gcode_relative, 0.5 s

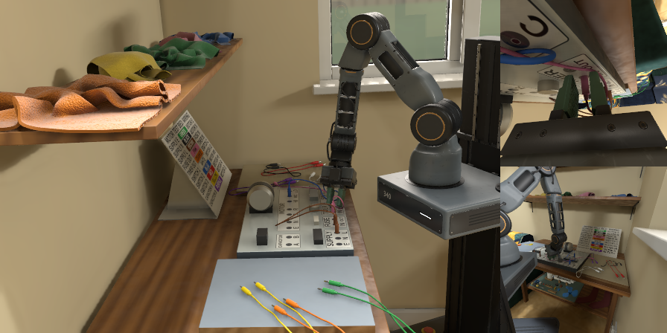R 291 -156 59, 39 38 -84, -71 70 -1, 19. Base. Camera 1025 1191 676, -32 -90 -31, -93 35 -6

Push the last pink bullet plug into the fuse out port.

G91 G1 X-12.3 Y-12.6 Z27.0 A-1.0 B-0.5 C0.0 S18.2
